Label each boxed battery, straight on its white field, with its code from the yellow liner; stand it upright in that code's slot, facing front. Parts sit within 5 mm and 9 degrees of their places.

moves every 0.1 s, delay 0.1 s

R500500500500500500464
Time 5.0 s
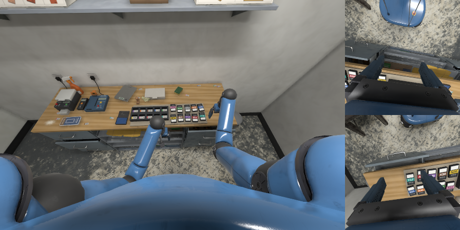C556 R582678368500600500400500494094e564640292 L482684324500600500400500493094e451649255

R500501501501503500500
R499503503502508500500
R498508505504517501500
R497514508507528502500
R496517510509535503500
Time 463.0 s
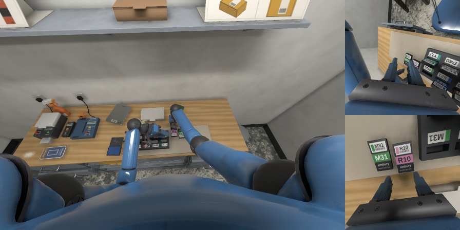C556 R506716369500600500401500489058e536634298 L491677329571571505430571496029e447649247

R496509494
hold
R500502501
hold
L500500499500499500500
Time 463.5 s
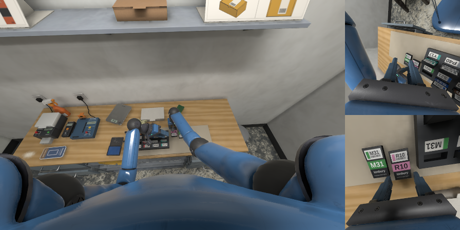C556 R504720365500600500401500489058e535635296 L491676329571571505429571496029e447649247

R500499499
hold
L500499500
R500502501
R500505501
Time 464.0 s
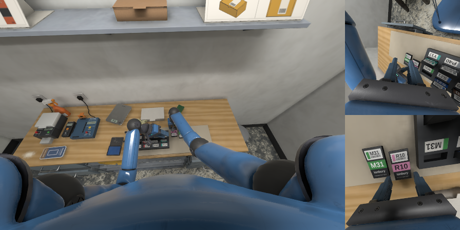C556 R504720365500600500401500489058e535636296 L491676329571571505430571495029e448649247

R499509502500501500500
R499512501
R499511501
R499508501
R500505500
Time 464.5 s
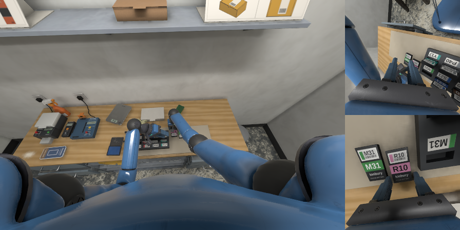C556 R503726366500600500400500490058e533633300 L491676329571571505430571495029e448649247

R500502500
hold
R500500500
hold
hold
R500501500
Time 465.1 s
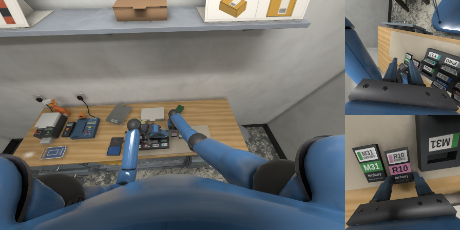C556 R503727366500600500400500490058e533632301 L491676329571571505430571495029e448649247

R500502500
R500503499
R500504499
R500504500
R500503500500501501496
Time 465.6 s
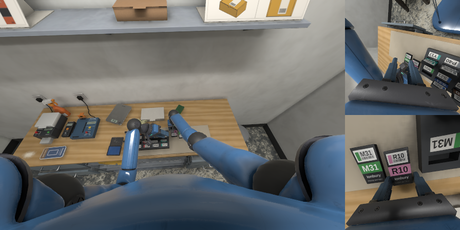C556 R503729366500600500400500490058e532631302 L491676329571571505430571495029e448649247

hold
R500500500500500500500
hold
hold
R500500500500500500496
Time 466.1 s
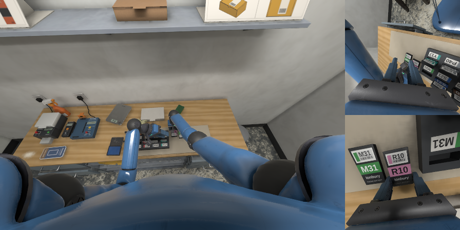C556 R503729366500600500400500491054e532631303 L491676329571571505430571495029e447649247

hold
R500500500500500500496
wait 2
R500499500
R500495500
R500489500
R500480499500501500500
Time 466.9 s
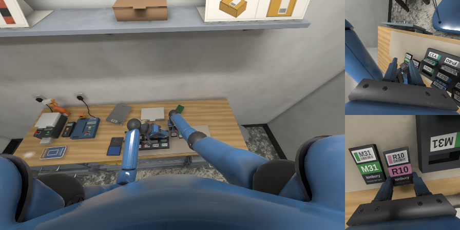C556 R503729366500600500400500491051e532631302 L491676329571571505430571495029e448649247

R501472496500503501500
R501469490499511505500
R501471484498520510500
R501477479496525513500
R501483477495528514500
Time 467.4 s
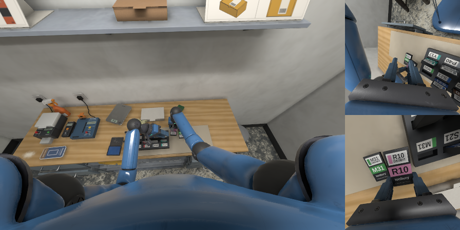C556 R503714362492600500401492508051e539640290 L491676329571571505430571495029e448649247

R501486477493529514500
R501486476491528514500
R501486476490528514500
R501486477489528514500
R501486477487526514500
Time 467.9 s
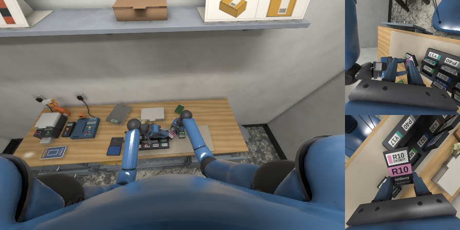C556 R504706351468595498420474555051e548646274 L491676329571571505430571495029e447649247

R502485477485525514500
R502485477484525513500
R501486477483524513500
R501486478482522513500
R501487480483519512500
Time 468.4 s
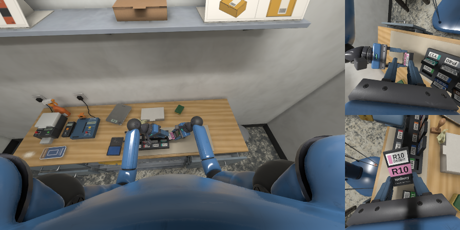C556 R505698338443582496465480591051e554649260 L491676329571571505430571495029e447649247

R501490485487514508500
R501494491492509505500
R500497496496504503500
hold
hold
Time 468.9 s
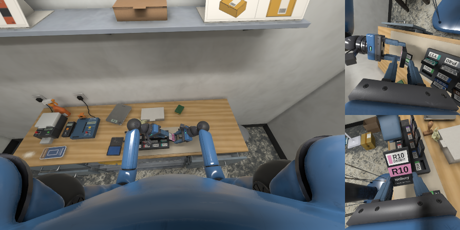C556 R506693330430571496493499600051e555649253 L491676329571571505430571495029e447649247

hold
hold
L503503500
L507506500
L512511500
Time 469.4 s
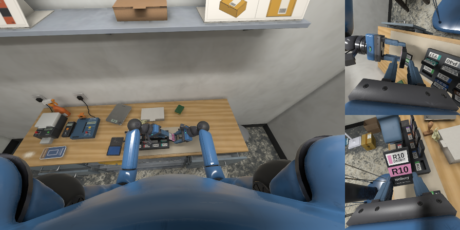C556 R506693330429571495493500600051e555649253 L492677329571571505430571495029e448649247

L516516500
L518518501500501501500
L517517501
L513512501500500500500
L508507500
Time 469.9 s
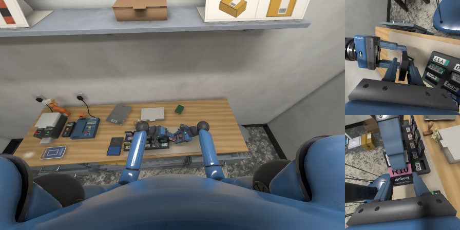C556 R506693330429571495493500600051e555649253 L500686329570571504429570496029e448649248

L504503500
hold
hold
L499500499500500500496
hold
L500499500
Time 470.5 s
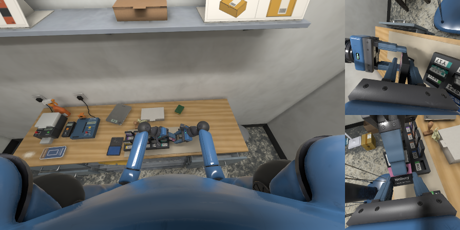C556 R506693330429571495493500600051e555649253 L502688329570571504429570495029e448649248

hold
L500500500500500500496
hold
L500500500500500500496
hold
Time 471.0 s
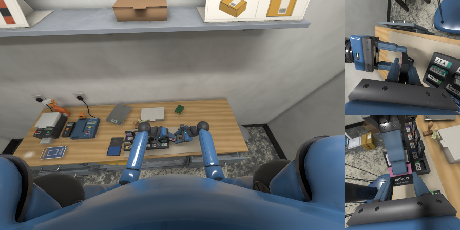C556 R506693330429570495493500600051e555649253 L502688329570571504429570495018e448649248

L501499500500500500496
hold
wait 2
R500500500500500500510
hold
hold
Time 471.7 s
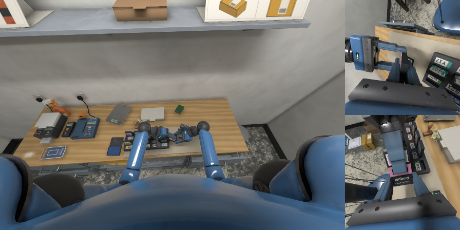C556 R506693330429570496494500600052e555649253 L502687329570571504429570495018e448649248

hold
R502497500
R507493500
R514488502502498498500 L496497499
R522485505505494496500 L491493499501501500500
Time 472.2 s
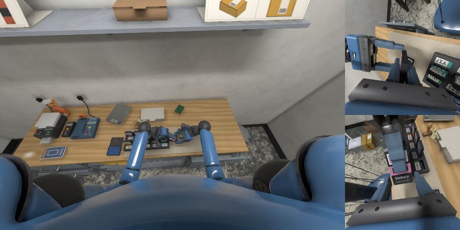C556 R508691330429571495493499600061e555649253 L502687329570571504429570495018e448649248

R521493510510488493497 L482493500505505504500
R513511516516482489500 L470497500511513510500
R506522520519477487500 L460500501515519513500
R504525520519475486500 L456502502516523515500
R504524520517474485500 L455503501516525516500
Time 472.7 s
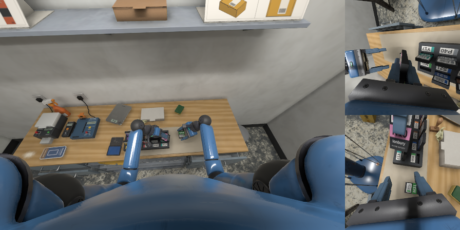C556 R516694338444583496461478589058e554649259 L487685329560580504422557523018e447649248

R504524520516473485500 L455502501515526516500
R505524519514472485500 L455502501513526517500
R505523518512472485500 L455502501511527517500
R505523519511471485500 L455503500510528516500
R505523520509470485500 L455502501509529516500
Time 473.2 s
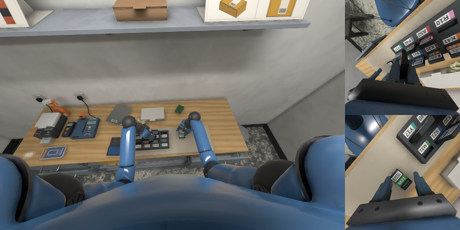C556 R518708349472596498416476548058e551647271 L462687330534594502434523572018e447649251

R505522519507470486500 L455501501507530516500
R505521518505471486500 L454501501505530516500
R504517515503477488500 L456505501503528516500
R502511510502484492500 L460511501501526516500
R502506505501491495500 L471520501500520514500
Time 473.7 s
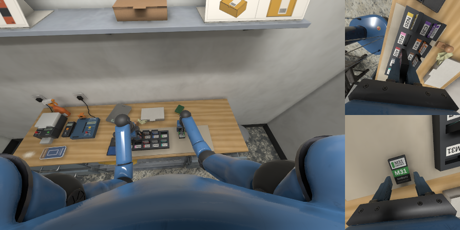C556 R520719358497600500400497498058e546643283 L438689330507600500478501598018e446649253

R501502502 L487529500500510510500
L497533499500503507500
L500533499500501506500
L501528500500500505500
L501519500500500503500
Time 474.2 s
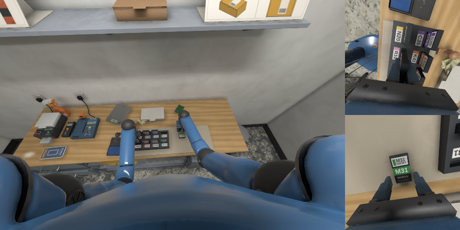C556 R521720359500600500400500493058e544643285 L432705330490600499492500600018e447649251

L500510500500500502500
hold
hold
hold
R500502500500499500500 L500502500
R500505500 L500505501
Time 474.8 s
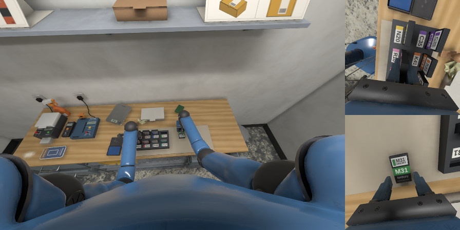C556 R521720359500600500400500493058e545643285 L432709330488599499492500600018e447649251

R500509500 L500505501
R501512499 L501505500
R501511500 L502503500
R500508500 L503501500
R500504500 L503501500501500498500
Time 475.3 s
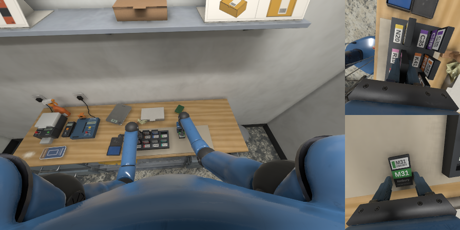C556 R521725359500600500400500492058e544642286 L433712330488599499492500600018e447649251

R500502499 L502501500501500497500
R500501500 L500502500500500495500
L499503500500500493500
L498503499500500493500
L499502499501500495500
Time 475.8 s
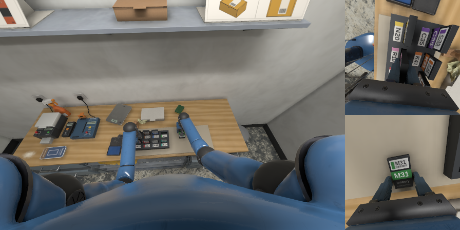C556 R521727359500600500400500492058e544642287 L433713331495600500492500600018e447649252

hold
L500499500500500499500
hold
hold
R500501500 L499502500
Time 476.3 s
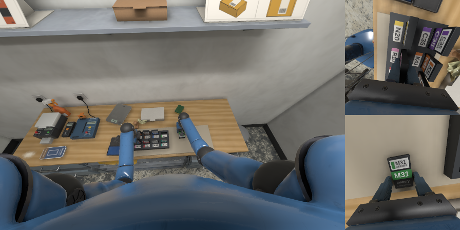C556 R521727359500600500400500492058e544642287 L432713330500600500492500600018e446649252

R500502500 L499504499
R500503500 L499506499
R500504499 L499508500
R500504499 L499507500
R500503500500500500496 L499504500500500500511
